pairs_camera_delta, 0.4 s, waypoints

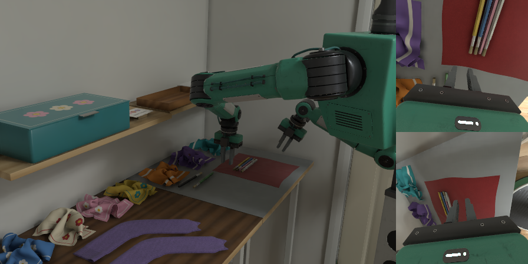R 370 67 1847, -38 80 47, 78 55 -30, 17. L 122 121 1762, -4 95 31, 87 18 -46, 26. Base. Camera 689, 3 -95 -30

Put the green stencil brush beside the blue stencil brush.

R: position x=+0 y=+0 z=+0 | L: position x=-88 y=+36 z=-70 rotation rx=+0.6 ry=-1.5 rz=+1.1 | base forward=+0 left=+0 turn_left=+0.0
